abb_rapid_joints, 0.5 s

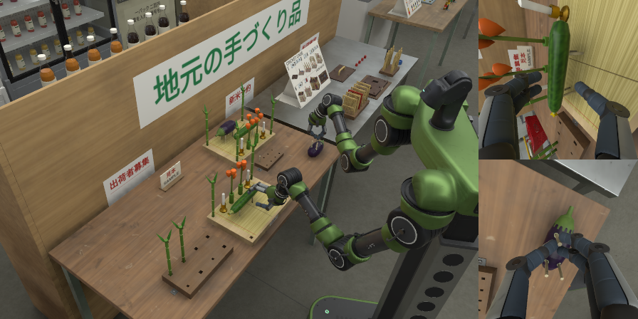R joints 70 27 87 28 -96 114, 304 -748 92, -14 -11 -98, -99 -1 14, 0, tips 0 -9 145, 12 9 147, -12 4 145. L joints -47 23 90 -7 -99 19, 563 -213 117, 75 -34 -57, -50 26 -82, 51, tips 0 34 145, 12 -33 146, -12 -33 147. Torso joints 593. Base. Camera 466 1050 1372, 10 -76 -64, -99 -16 3
T_ROB_R: MoveAbsJ [69.9,27.4,86.6,28.3,-96.4,114.3], vmax, fine, tool0;
T_ROB_R: g_MoveTo 0.0;
T_ROB_R: Set_thumb [0.0,-8.8,144.8];
T_ROB_R: Set_index [11.5,9.5,147.0];
T_ROB_R: Set_middle [-11.5,4.3,144.9];
T_ROB_L: MoveAbsJ [-46.8,22.9,89.9,-6.7,-98.6,19.2], vmax, fine, tool0;
T_ROB_L: g_MoveTo 50.7;
T_ROB_L: Set_thumb [0.0,34.5,145.4];
T_ROB_L: Set_index [11.5,-33.3,146.3];
T_ROB_L: Set_middle [-11.5,-33.4,146.8];
Set_torso [593.3];
Set_base [0.0,0.0,0.0];

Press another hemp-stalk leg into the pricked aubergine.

T_ROB_R: MoveAbsJ [70.0,27.4,86.7,28.3,-96.5,114.4], vmax, fine, tool0;
T_ROB_R: g_MoveTo 8.9;
T_ROB_R: Set_thumb [0.0,-13.0,144.8];
T_ROB_R: Set_index [11.5,12.3,147.0];
T_ROB_R: Set_middle [-11.5,11.5,145.9];
T_ROB_L: g_MoveTo 51.6;
T_ROB_L: Set_thumb [0.0,34.8,145.4];
T_ROB_L: Set_index [11.5,-33.1,146.3];
T_ROB_L: Set_middle [-11.5,-34.2,146.8];
Set_base [0.0,0.1,0.0];
